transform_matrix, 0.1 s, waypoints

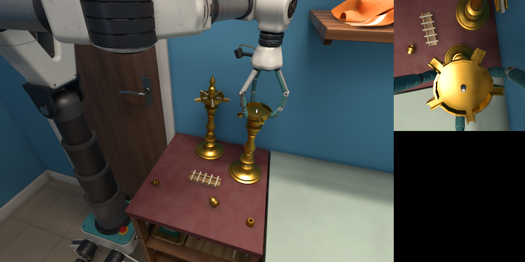R 630 150 295, 0 1 -100, 67 74 1, 86, tips 0 -45 199, 48 29 199, -41 25 200. Camera 619 -445 638, -24 76 -60, 95 30 -1
matrix: -0.741 0.672 -0.001 0.630 0.672 0.741 0.008 0.150 0.006 0.005 -1.000 0.295; gripper: 0.086; thumb: 0.000 -0.045 0.199; index: 0.048 0.029 0.199; middle: -0.041 0.025 0.200

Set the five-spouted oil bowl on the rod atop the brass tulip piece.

matrix: -0.747 0.665 0.007 0.631 0.665 0.747 0.000 0.149 -0.005 0.005 -1.000 0.289; gripper: 0.072; thumb: 0.000 -0.025 0.196; index: 0.019 0.014 0.196; middle: -0.012 0.011 0.194
